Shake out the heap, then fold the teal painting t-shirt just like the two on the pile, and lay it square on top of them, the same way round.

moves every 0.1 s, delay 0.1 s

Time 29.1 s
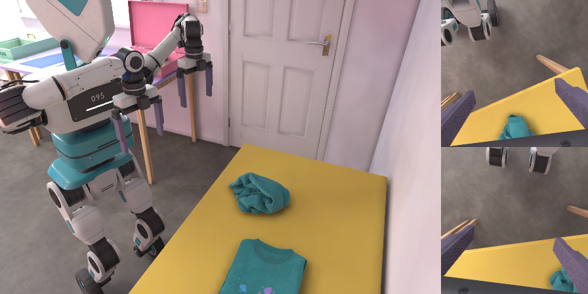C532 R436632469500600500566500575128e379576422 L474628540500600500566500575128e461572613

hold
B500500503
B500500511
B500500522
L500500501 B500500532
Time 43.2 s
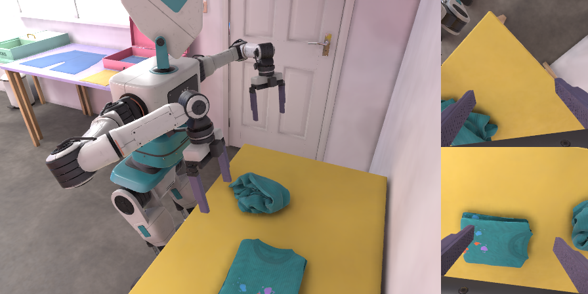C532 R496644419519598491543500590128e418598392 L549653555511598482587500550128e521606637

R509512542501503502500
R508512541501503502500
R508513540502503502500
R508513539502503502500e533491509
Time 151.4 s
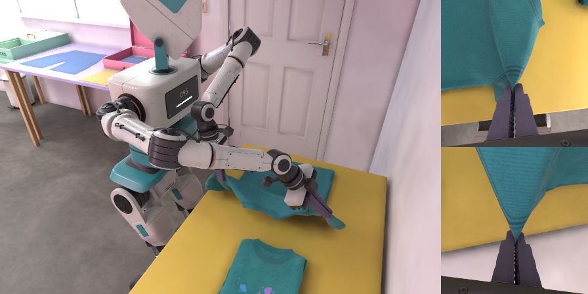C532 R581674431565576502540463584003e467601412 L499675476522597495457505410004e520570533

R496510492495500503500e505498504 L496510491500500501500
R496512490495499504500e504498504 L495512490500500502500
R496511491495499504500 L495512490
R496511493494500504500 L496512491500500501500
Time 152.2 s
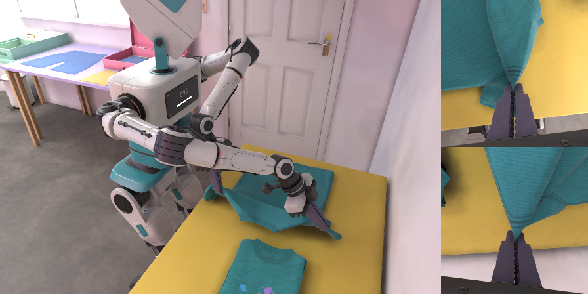C532 R578683425557581492542480589003e471601415 L496684469519598494457503410004e518577525

R497512495495500504500 L498511495e506516496
R498511497 L498511496e503514495
R498511497499500501500 L498511497500500501500e503514496
R499511497 L499511497e503514496
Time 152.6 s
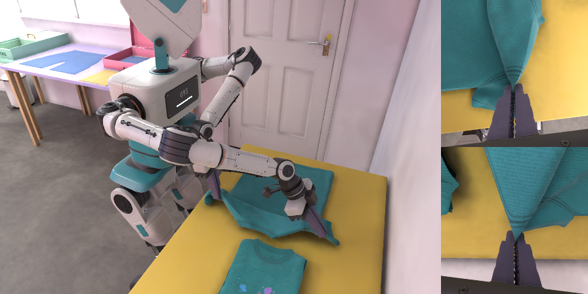C532 R577688423554583486542488590003e473603418 L495689467518598494457502410004e521584523

R499511498 L499511497e503513497
R499511498 L499511497e502515496
R499511498 L499511498e503516497
R500510499 L499511499e502514497
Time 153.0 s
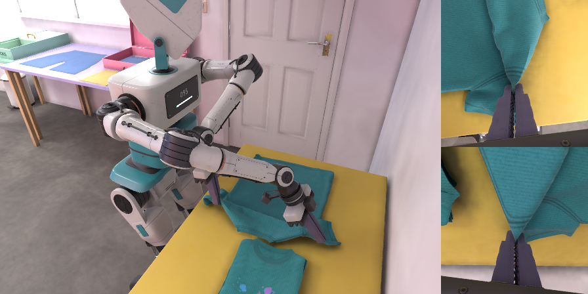C532 R577693421554583486542488590003e473606418 L494694466517598494457502410004e522591522

R500510500 L499510499e502512498
R500506500 Le502509499
L500501500
hold
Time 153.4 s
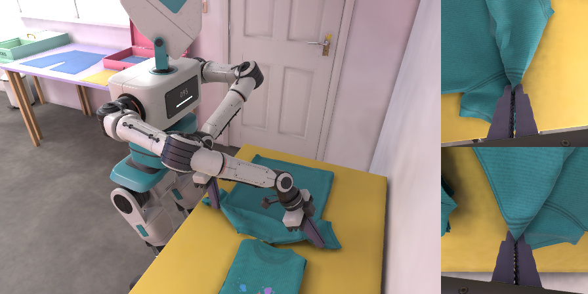C532 R577697421554583486542488590003e474608418 L494698465517598494457502410004e523596521

hold
R500500500500500500507 L500501500500500500506
hold
R499500499 L500500499
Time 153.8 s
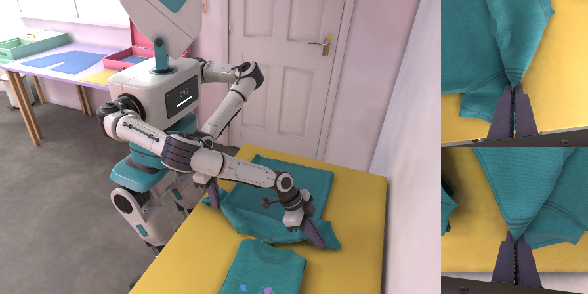C532 R577697421554583486542488590003e474608418 L494698465517598494457502410004e523596522

hold
hold
hold
R500500500500500500510 L500500500500500500510
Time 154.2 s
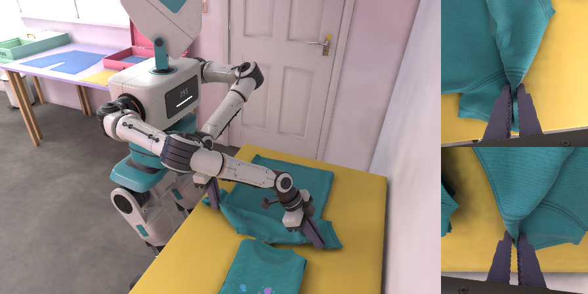C532 R576697421554583486542488590010e474608418 L494698465517598494457502410010e523596521

hold
R500499500500500500510 L499499499500500500510
R500499499
R500499499500500500510 L500499499500500500510
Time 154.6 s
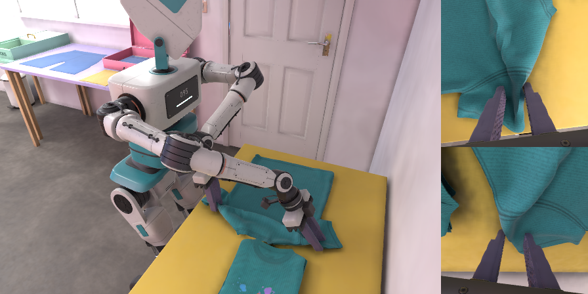C532 R576696421554583486542488590030e474608418 L494698465517598494457502410030e523596521

R500499499 L500499499
R499498499500500500503 L499498499500500500503
R498494499 L499494499
R498489500 L500489499
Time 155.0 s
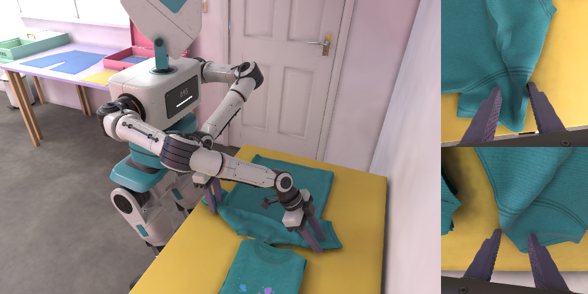C532 R576696420554583486542488590043e473607417 L493697464517598494457502410043e523596521

R497483500 L500483499
R495477500500500500505 L501477498500500500505
R493473501 L501474497
R493473502 L501473498
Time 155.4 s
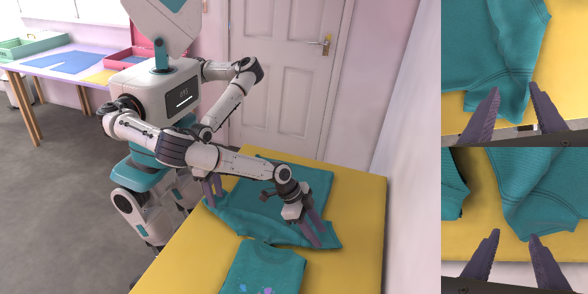C532 R574687420554583486542488590048e471603415 L494689464517598494457502410048e523592523

R493475502 L501475498
R492478503500501501500 L501477499501501500500
R490482503501505502500 L503481501501505501500
R489485504502509504503 L505484504501509501503
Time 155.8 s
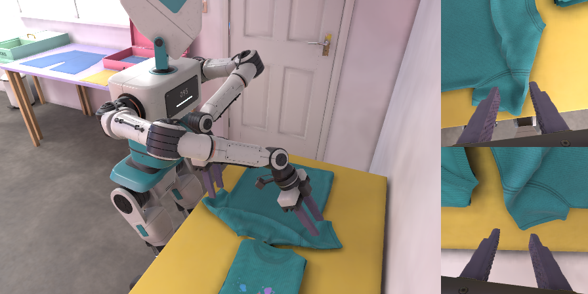C532 R571676421553583485544488589048e467595413 L494678463517598494456502410048e523587525

R487486506503510505500 L508485508502511502500
R485486507503511505500 L511486512502511502500
R483486507502511506500 L513486515502511502500
R481487508502511506500e500484507 L515486518502511502500
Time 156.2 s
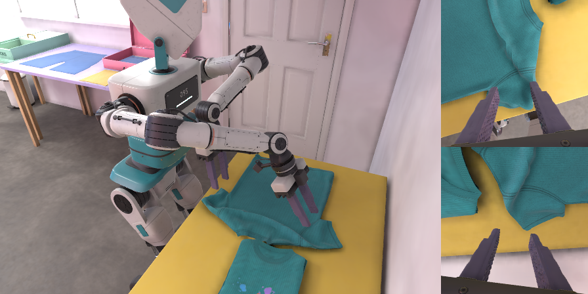C532 R565670424544587480558488580051e466590414 L498671467513599494442503419051e528584531

R480488508502511505500e498484506 L517487522503511503500
R478488509503511505500e497486504 L518487524503511503500
R478488510503510506500 L519488525502511502500
R477489511503510506500 L520489527502511502500
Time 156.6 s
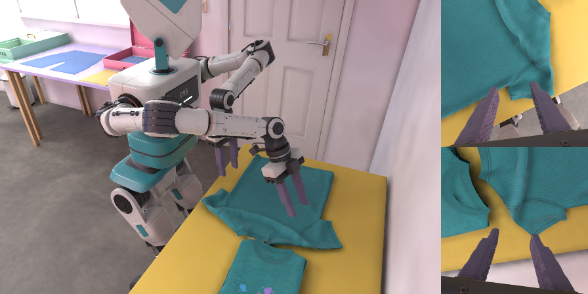C532 R555664427534591477572491569051e465583417 L506665477508600495428502430051e535583543

R476491511502511505500 L520490528503511502500
R476492511502511505500 L520491527503511502500
R475493511503511506500 L519492527502511502500
R476493511503511506500 L518493527502511503500
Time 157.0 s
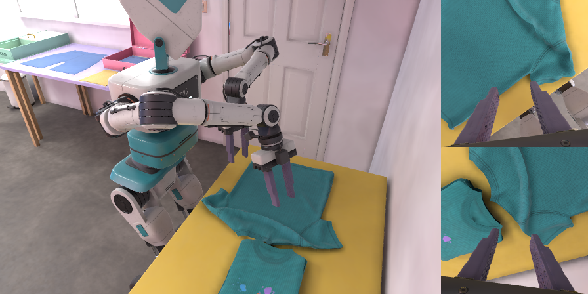C532 R545660432522594476583495556051e464578418 L514661489504600497417502444051e541583558

R476495512502511506500 L516495525503511502500
R477496512502511505503 L514496523503511502503
R478497511504512503500 L513497522502512501500e503501524
R479498512505513501507 L513497521501514500507
